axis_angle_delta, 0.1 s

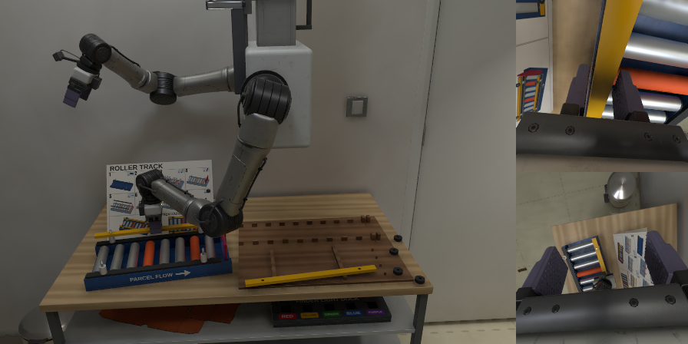R 635 -90 540, 50 0 -87, 0 -100 0, 94. L 422 -32 90, 0 1 -100, -14 99 0, 31. Base. Camera 95 1270 810, -2 -93 -37, -100 4 -3

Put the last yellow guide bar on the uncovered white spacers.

right position: 0.0 0.0 0.0
left position: -0.1 0.0 0.9; gripper: 3.6
base: 0.0 0.0 0.0
